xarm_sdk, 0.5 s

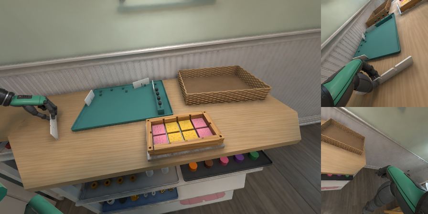R 444 -358 293, 0 0 -100, 100 0 0, 96, tips 15 -12 123, 21 106 124, 4 106 125, -13 107 122, -28 104 102. L 327 694 42, 6 -3 -100, -87 48 -7, 0, tips 15 -39 125, 24 -54 126, 6 -54 125, -10 -40 65, -21 -39 60. Base. Head 23 29. Camera 168 36 387, 70 35 -63, 39 -92 -8
right.set_servo_cartesian([443.6, -358.3, 293.0, 180.0, -0.2, 90.0])
right.set_gripper_position(850)
right.move_thumb(15.0, -12.1, 123.1)
right.move_index(21.1, 105.7, 124.2)
right.move_middle(4.0, 106.3, 125.3)
right.move_ring(-12.5, 106.7, 121.6)
right.move_little(-28.1, 104.4, 102.2)
left.set_servo_cartesian([326.7, 693.6, 41.9, -176.1, 0.5, -119.0])
left.set_gripper_position(4)
left.move_thumb(15.1, -38.7, 124.6)
left.move_index(23.7, -54.0, 125.5)
left.move_middle(6.5, -54.2, 125.2)
left.move_ring(-10.0, -40.5, 65.5)
left.move_little(-21.2, -39.3, 59.5)
base.move(0.0, 0.0, 0.0)
head.move(23.4, 28.8)

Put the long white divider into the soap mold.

right.set_servo_cartesian([443.7, -358.1, 293.1, 180.0, -0.2, 90.0])
left.set_servo_cartesian([328.0, 686.6, 78.2, -176.1, 0.5, -120.5])
left.move_thumb(17.1, -57.1, 117.3)
left.move_index(21.7, -46.0, 122.5)
left.move_middle(5.5, -47.2, 121.2)
left.move_ring(-9.9, -40.5, 61.2)
left.move_little(-20.3, -40.3, 54.7)
base.move(0.2, -0.1, 0.0)
head.move(23.6, 28.8)
